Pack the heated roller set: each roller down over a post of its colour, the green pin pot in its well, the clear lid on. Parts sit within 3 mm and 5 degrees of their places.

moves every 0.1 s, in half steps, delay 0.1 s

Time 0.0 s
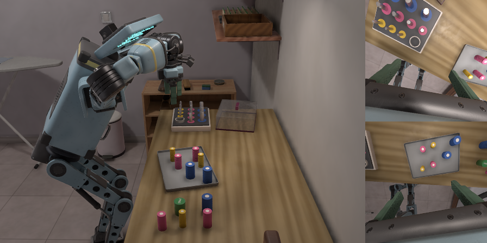C525 R483634585500600500524500403110e434596528 L488653659500600501524501403110e461610730

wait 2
R503500497
R506500491502502499500
R512500484503504497500e493506494
R516498477503506497500e489506493
R519498472505506497500e488510491
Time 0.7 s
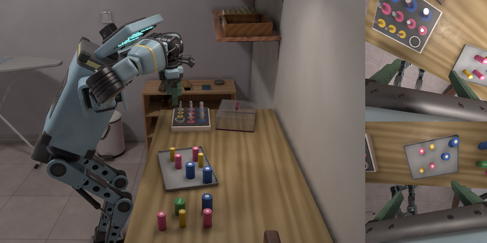C525 R485634582501600501522501403110e434597527 L488653659500600501524501403110e461610730

R524500467507508496500e488516489
R528502459505508495500e486516489
R528506453505508495500e485520486
R529508447508510494500e483524484
R530510441508512494500e485526484
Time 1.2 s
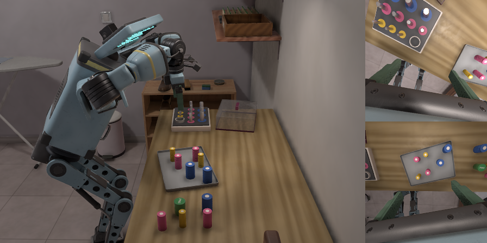C525 R492635571505600508515507401110e430601524 L488653659500600501524501403110e461610730

R532516436505512495500e487530485
R531520431505510495500e489534485
R529526429505510495500e489536485
R528532426505510495500e491532487
R528538426505510497500e495534488
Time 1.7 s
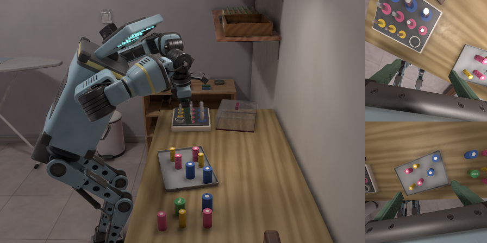C525 R501641553511598513505513401110e427610519 L488653659500600501524501403110e461610730

R525544428502508499500e498538489
R523550427502508499500e502540490
R523554431502508500500e506540491
R520558435e508536494
R518560441497502503500e511534496
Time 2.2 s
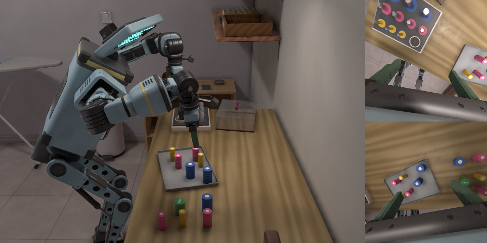C525 R508654533513598516498516401110e427621516 L488653659500600501524501403110e461610730

R517560445495502503500e515534497
R514560448495502503500e517530498
R514558452495500505500e518528500
R512556458495500505500e520524501
R511552462492498506500e518522502
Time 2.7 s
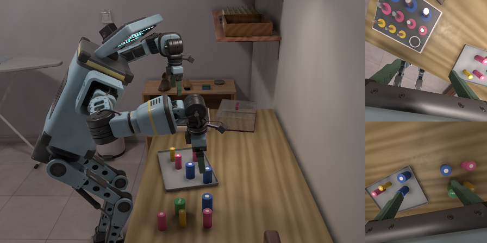C525 R512671519509599513497513401110e431630516 L488653659500600501524501403110e461610730

R508546465492496506500e518518502
R505542468492496506500e518514502
R507536471493498504500e516510502
R506530475493498504500e516508502
R505526479493496504500e514508503
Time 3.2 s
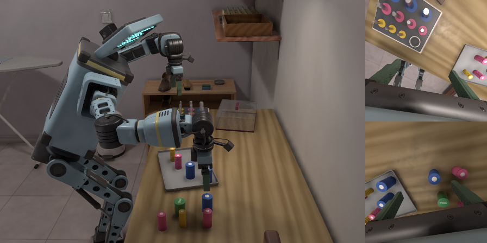C525 R514682510504600506499506400110e436634517 L488653659500600501524501403110e461610730

R503522480493496504500e512506503
R502516482493498502500e510504502
R503512488495498503500e508504502
R502508492e508504502
R501504494498500501500
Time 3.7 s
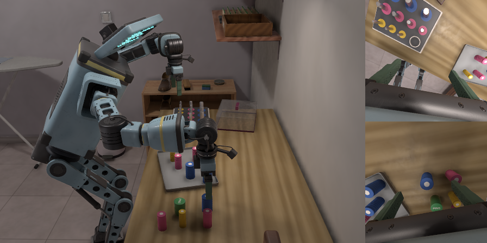C525 R515687505500600501502501400110e439636518 L488653659500600501524501403110e461610730

hold
R500500500
hold
hold
R498508500500498500460
R498514501500498500460
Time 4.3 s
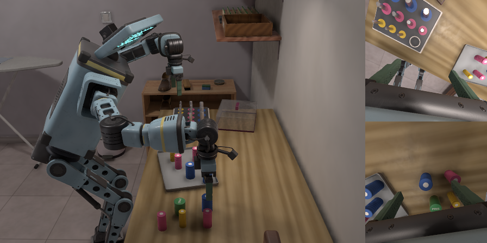C525 R516688505500600500502500400109e439636518 L488653659500600501524501403110e461610730

R498516501500500500460
R498516501500502500469
R498522500
R500526500
R502532500
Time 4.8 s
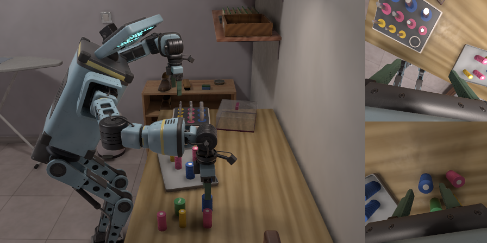C525 R515693505500600500502500400057e439636518 L488653659500600501524501403110e461610730

R500536500
R500530500
R500518500
R500508500
hold
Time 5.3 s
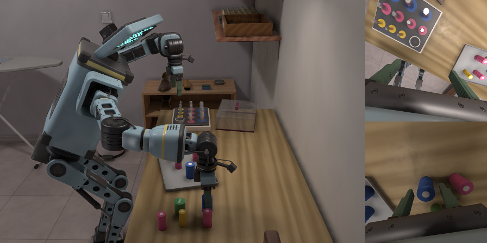C525 R515700505500600500502500400057e439637518 L488653659500600501524501403110e461610730

hold
R500500500500500500460
R500500500500500500460
R500500500500500500460
R500500500500500500460
hold
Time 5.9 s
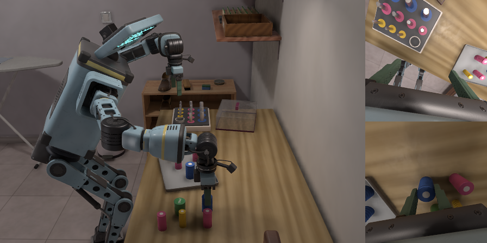C525 R515700505500600500502500400036e439637518 L488653659500600501524501403110e461610730

hold
R500496500
R500474500
R500446502 L499500504
R500418510 L494500527
R499404522 L489500555
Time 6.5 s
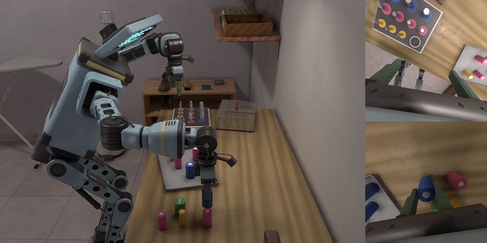C525 R515692505500600500502500400036e439637518 L488653660500600501524501403110e461610730

R501408548 L482498584
R503424573 L478498602
R502450593 L476500607
R502470603 L476500609e456504598
R503486608 L478498610
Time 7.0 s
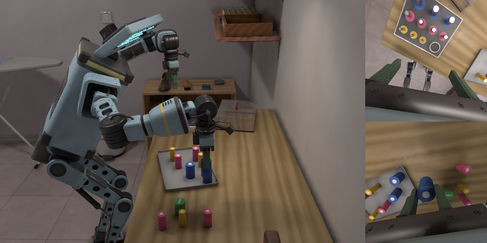C525 R515672523500600499502499400036e440635518 L482653685500600501524500403110e456612752

R505496608 L478498610
R505500610 L476500609
R505500610 L476500607
R505500610e544508521 L478498610e429516574
R503500610 L478498610e424514568
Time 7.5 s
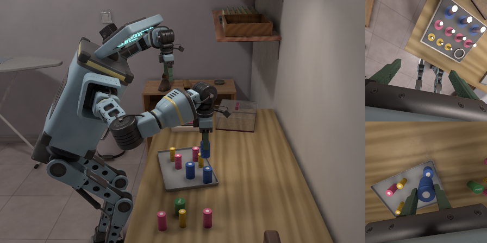C525 R516671554500600500502500400036e448638521 L476653715500600501524500403110e440617777

R503500610 L476498609e422516561
R503502610 L478498608e423520554
R504500612 L478498610e420522549
R504500612 L478500608500500498500e420518541
R505500610e563496554 L480500602
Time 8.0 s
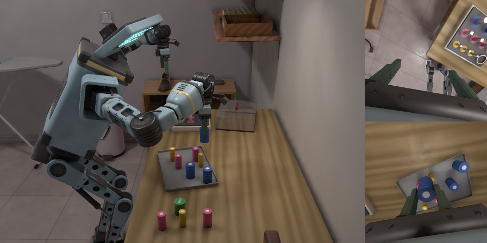C525 R517671584500600500502500400036e464641531 L469652746500600500524500403110e418622794

R505500610e559480555 L481498590
R503500610e556474559 L487500565
R503500610502498500500e555476564 L492500541
R505500608e554484575 L498500518
R505500610e551482580
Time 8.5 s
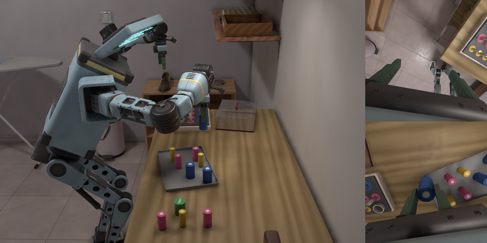C525 R517671614500600500503500400036e480637547 L465652764500600500524500403110e403625800

R503500610e546476583 L500500500
R503500610e540482583
R503498610e536490591
R503498610e531492596
R503500610
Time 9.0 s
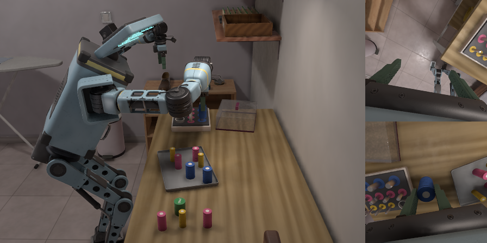C525 R518671645500600500503500400036e492632571 L465652765500600501524501403110e402625800

R503500608
R503500601
R503502591
R501504566
R501506539502500500500
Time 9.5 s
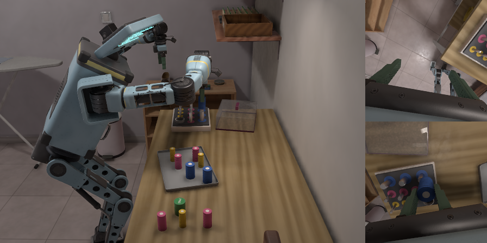C525 R519671672500600500503500400036e496631598 L465652765500600501524501403110e402625800

R502504517
hold
hold
hold
R499516494e500502490
R500530492
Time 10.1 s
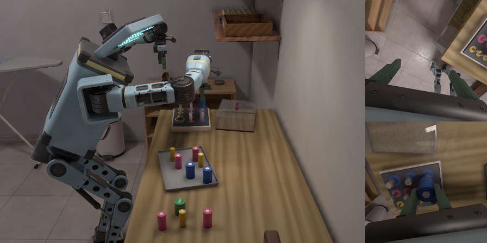C525 R519672676500600500503500400036e496632603 L465652764500600501524501403110e402625800

R499532494
R500530498
R500536500
R500546500
R500546500
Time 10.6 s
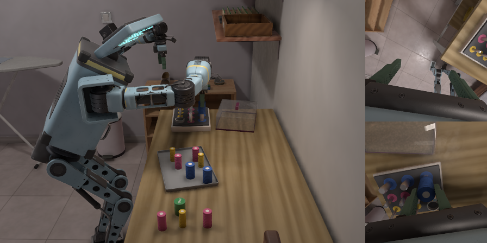C525 R519681674500600500503500400036e497636601 L465652765500600501524501403110e402625800

R500542500
R500528500
R500516500498500500510
hold
hold
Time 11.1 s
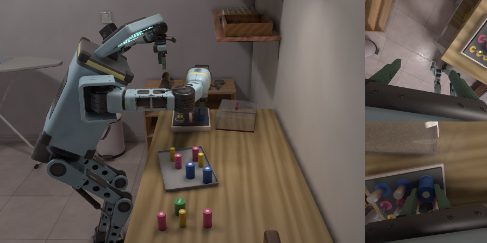C525 R519690674500600500503500400040e496641601 L465652764500600501524501403110e402625800

hold
R500496500
R500474500
R499452494e501470494
R493448461e501472461
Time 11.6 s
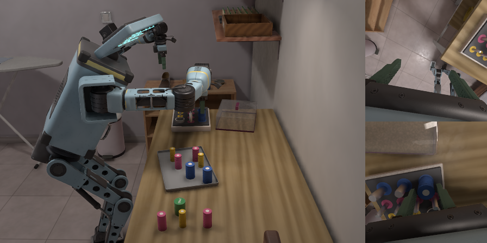C525 R519686674500600500503500400046e496640601 L465652764500600501524501403110e402625800

R487458425500500500514e498482423
R484476402e493492402
R482492393e486502396
R482500393e478506396
R482500393e469504396 L500500500
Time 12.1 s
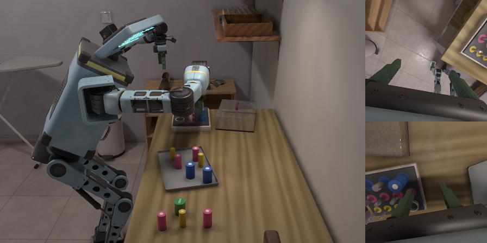C525 R515679651500600500503500400060e495636581 L465652764500600501524501403110e403626800

R480502393e463504399
R480502393e457504405
R482500393e449502405
R483500391
R481500391
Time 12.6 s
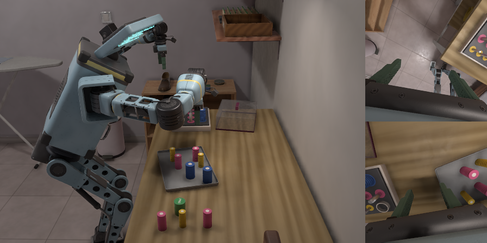C525 R510679622500600500503500400060e484636553 L465652764500600501524500403110e402625800

R480500393
R480500393
R482500393
R483500391
R480500393
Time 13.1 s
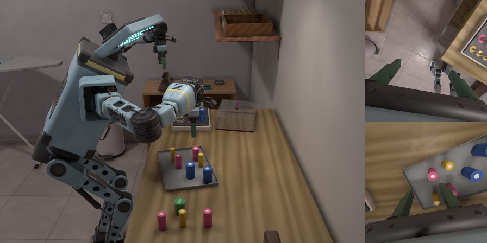C525 R505679592500600500503500400060e464637531 L465652764500600501524500403110e402625800

R480500393
R482500393
R483500391
R481500391
R480500393e425496478
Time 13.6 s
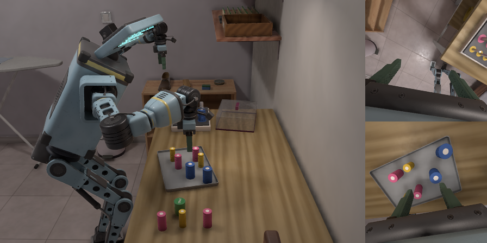C525 R500679562499600501503501400060e440636518 L465652764500600501524500403110e402625800

R480500393e432500484
R480500393e439500490
R482500393e447502491
R482500393
R480502394
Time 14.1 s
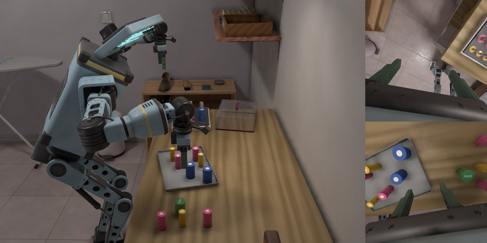C525 R495679532500600501503501400060e422635514 L465652764501600501524501403110e403625800

R480510394498500500500
R483520397
R485542416
R490556440
R495550468
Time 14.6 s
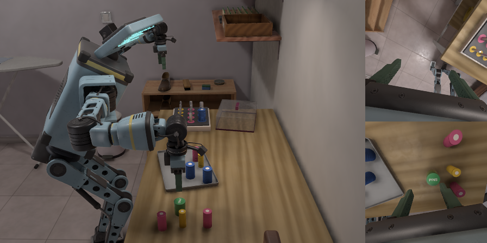C525 R490686506500600500503500400060e414634514 L465652764500600501524501403110e402625800

R498534489e498510500
R500516500e500506500
hold
hold
hold
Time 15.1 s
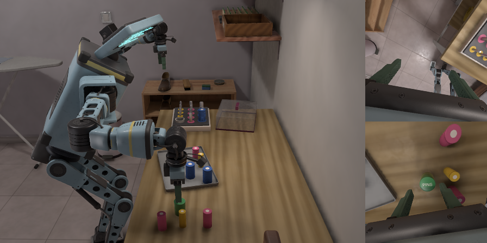C525 R490692503500600500503500400060e414635514 L465652764500600501524501403110e403625800

R503510495
R506524491
R505536495
R502540499
R500532500
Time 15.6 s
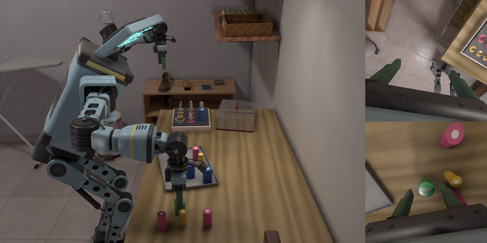C525 R491698502500600500503500400060e415635514 L465652764500600501524501403110e403625800

R500520500
R500510500
hold
hold
R500500500500500500460
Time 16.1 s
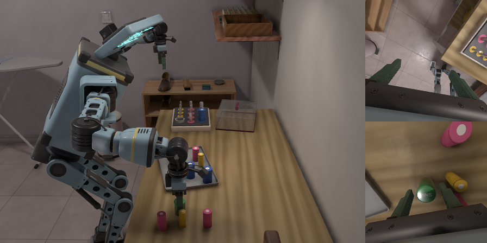C525 R491702502500600500503500400060e415635514 L465652764500600501524501403110e403625800

R500500500500500500460
R500500500500500500460
R500500500500500500460
R500496500
R500474500
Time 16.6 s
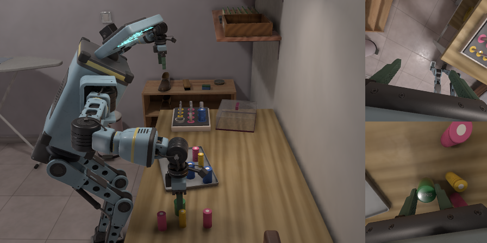C525 R491702502500600500503500400038e416635514 L465652764500600501524501403110e403625800

R500446502
R498418510e492500500
R499404522e498506500
R499410549
R501426574
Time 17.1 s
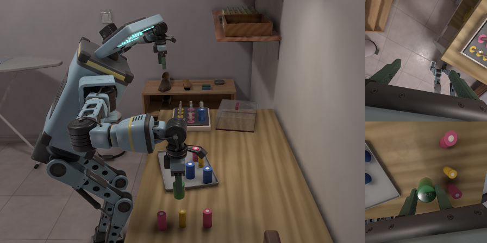C525 R491683506500600500503500400038e414635514 L465652764500600501524501403110e403625800

R501450593
R502470605
R501486609
R500496611
R500502611e536506503
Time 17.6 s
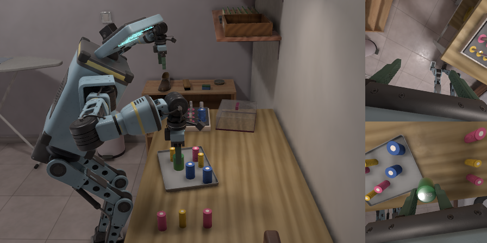C525 R491673533500600499503499400038e417634514 L465652764500600501524501403110e402625800

R502502612e546506505
R502500612e556502507
R502500613e563500511
R500500611e570502515
R500502611
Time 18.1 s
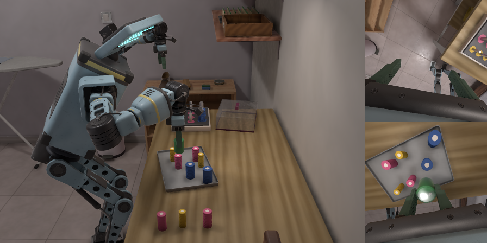C525 R491673564500600499503499400038e430635515 L465652764500600501524501403110e403625800

R502500612
R502500612
R500500611e594498545
R500500611e594496553
R500500611e594498564
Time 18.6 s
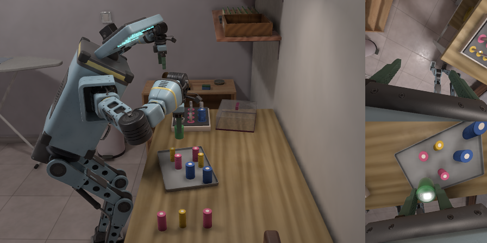C525 R490673594500600499503499400038e455636525 L465652764500600501524501403110e403625800

R500500611e592498573
R502498612e586496580
R500500611e580494589
R500500611
R500500611
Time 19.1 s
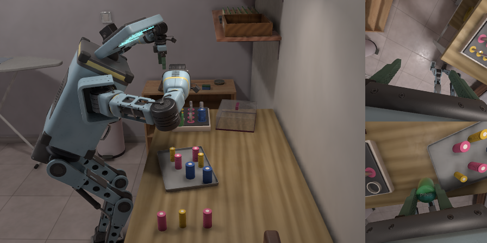C525 R490673625500600499503499400038e480634547 L465652764500600501524501403110e403625800

R500500611
R499500609
R498498611502500500500
R501498609e525486603
R500502603
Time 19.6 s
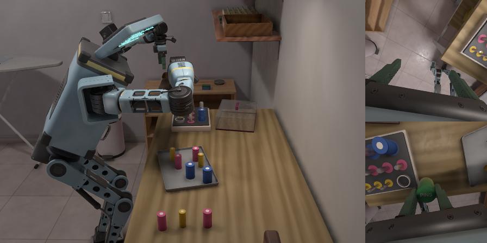C525 R490673655499600499503499400038e494633577 L465652764500600501524501403110e403625800

R499504590
R500510562
R502514535
R501510515
hold
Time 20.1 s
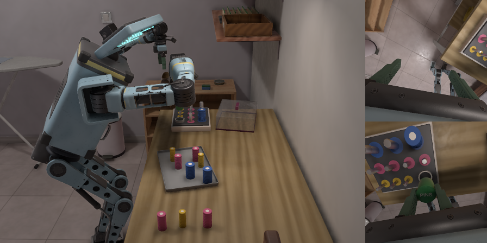C525 R490675673500600500503500400038e497632597 L465652764500600501524501403110e403625800

hold
hold
R500518500
R500540502
R500552502
R500554500
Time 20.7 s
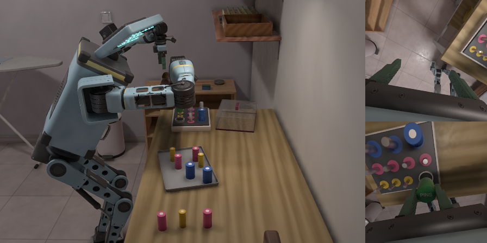C525 R490679674500600500503500400038e497635597 L465652764500600501524501403110e402625800

R500542500
R500530500
R500524500
R500520500
R500514500
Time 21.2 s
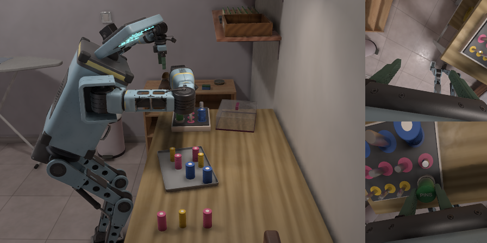C525 R490690674500600500503500400038e497641597 L465652764500600501524501403110e402625800

R500508500500500500511
hold
hold
hold
R500496500
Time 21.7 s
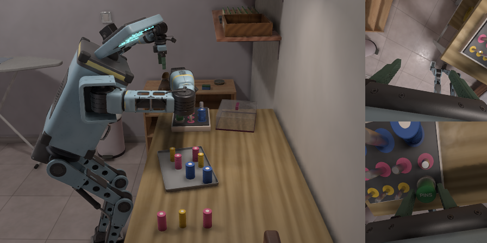C525 R490692674500600500503500400049e496642597 L465652764500600501524501403110e402625800

R500474500e501480502
R501450494e501466494
R504440466
R507446436
R510470408500500500500
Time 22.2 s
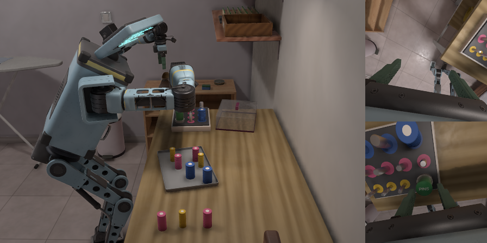C525 R490683671500600500503500400049e497637594 L465652765500600501524500403110e403625800

R513488394
R514500390
R514502390e464500391
R514500390e456494393
R514500390
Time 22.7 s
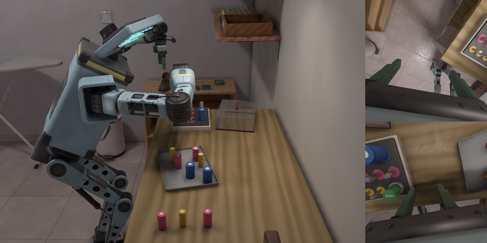C525 R494679643500600501503501400049e491636566 L465652764500600501524500403110e403625800

R514500390
R514500390
R514500390
R512500388
R512500390
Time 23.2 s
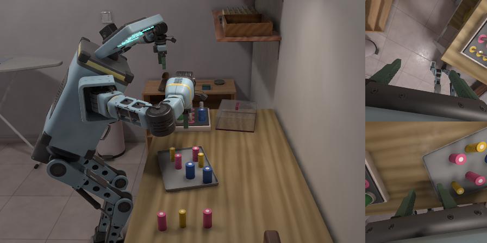C525 R498679612500600501503501400049e474637540 L465652764500600501524500403110e402625800

R514500390
R514500388
R514500390
R514500390
R514500390
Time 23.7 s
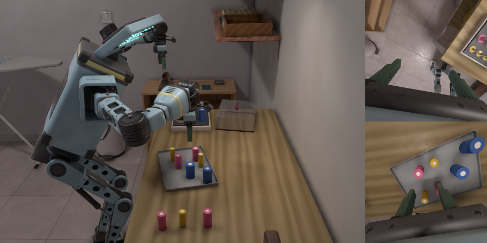C525 R501679582499600501503501400049e452637523 L465652764500600501524500403110e402625800

R512500390
R512500390
R514500390
R514500390
R514500390
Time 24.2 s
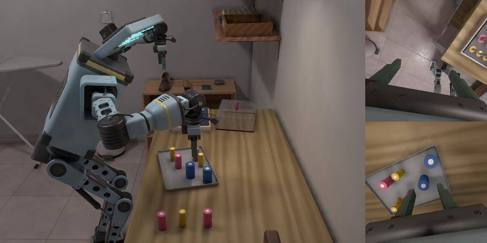C525 R505679551499600501503501400049e437635517 L465652764500600501524501403110e402625800

R512500390e481504493
R511500392
R514500390
R513500392
R513502392
